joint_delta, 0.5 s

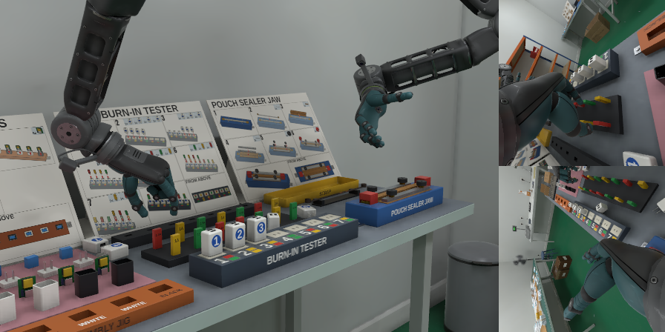R joints -53 16 -16 126 63 -88 18, -13 -20 257, -84 54 2, 38 62 -68, 96, tips 15 -12 123, 21 106 124, 4 106 125, -13 107 122. L joints 57 61 -115 72 -46 70 -1, 289 394 96, 5 -42 -91, 93 35 -11, 28, tips 15 -17 124, 15 -76 126, 6 -43 75, -10 -40 66. Torso joints 594. Base. Camera -470 1259 391, 53 -83 -18, -84 -54 0

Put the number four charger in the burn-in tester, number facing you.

Rt500500500i500500500m500500500r500500500 L580409434492330530667499t500500500i500500500m500500500r500500500 B500500500
